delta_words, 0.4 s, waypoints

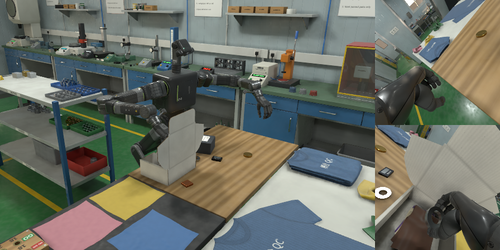R -88 704 1472, 11 99 -8, 80 -13 -58, 54, tips 15 10 125, 22 78 125, 4 79 126, -12 73 121, -27 74 109. L 515 716 2000, 4 100 -8, -49 9 86, 30, tips 15 -24 125, 21 -69 125, 4 -69 125, -13 -70 122, -28 -72 109. Base. Camera 1659, 0 36 93, 100 -1 0

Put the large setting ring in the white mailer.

R left 10 down 33 near 38 cw 1 close 15t501528495i498483497m500488497l500500500 L right 0 close 1t500500500i500501500m500500500r500500500l500500500
